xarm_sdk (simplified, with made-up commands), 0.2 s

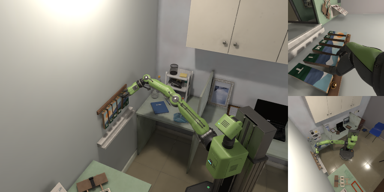R 510 -731 1030, 55 -61 -57, 72 69 -3, 42, tips 24 30 123, 21 85 125, 4 88 125, -10 38 59. Base. Camera 859 749 2050, -27 -78 -57, -95 32 1
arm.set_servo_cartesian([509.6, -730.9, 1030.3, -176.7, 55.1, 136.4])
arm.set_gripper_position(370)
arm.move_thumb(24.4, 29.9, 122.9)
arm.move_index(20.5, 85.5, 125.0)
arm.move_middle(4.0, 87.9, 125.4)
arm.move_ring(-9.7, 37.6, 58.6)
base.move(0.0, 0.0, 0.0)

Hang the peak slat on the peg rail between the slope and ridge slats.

arm.set_servo_cartesian([514.7, -734.5, 1029.3, -177.2, 59.2, 137.2])
arm.set_gripper_position(239)
arm.move_thumb(24.2, 39.3, 120.1)
arm.move_index(20.4, 75.6, 124.4)
arm.move_middle(4.0, 87.8, 125.4)
arm.move_ring(-9.7, 37.7, 58.6)
